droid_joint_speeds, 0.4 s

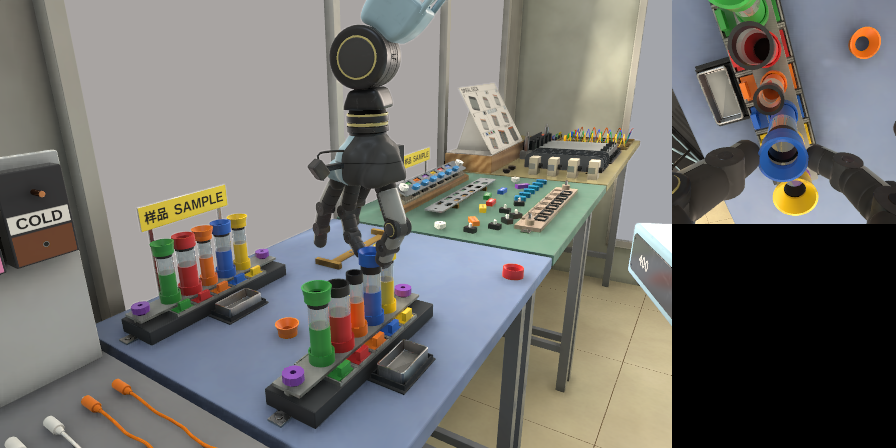R joints -5 15 -9 125 4 40 34, 560 -27 162, 0 0 -100, 76 -65 0, 34, tips 0 -31 175, 30 95 176, 0 27 178, -30 95 176. Torso joints 505. Base. Camera 428 648 426, 25 -92 -31, -97 -25 -4

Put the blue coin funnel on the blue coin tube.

[0.00, 0.02, 0.00, 0.01, 0.01, -0.03, -0.01, 0.83, 0.000, -0.027, 0.006, 0.000, 0.000, 0.000, 0.000, 0.039, 0.011, 0.000, 0.000, 0.000, 0.000, 0.000, 0.000, 0.000]
